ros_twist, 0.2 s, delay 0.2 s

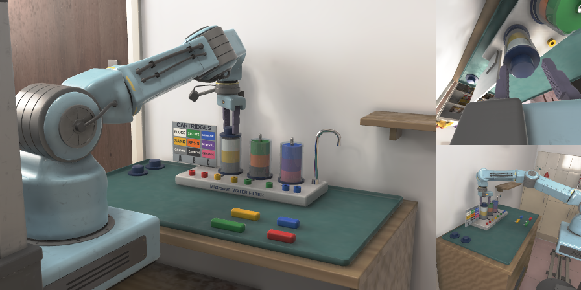R 757 88 162, 0 0 -100, -61 -79 0, 52. Base. Camera -558 -664 445, 84 50 -22, 51 -86 0

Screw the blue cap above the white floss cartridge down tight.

twist: {linear: {x: -0.033, y: 0.018, z: 0.003}, angular: {x: -0.04, y: -0.02, z: 1.63}}
gripper: {position: 0.052}
cmd_vel: {linear: {x: 0.000, y: 0.000}, angular: {z: 0.00}}
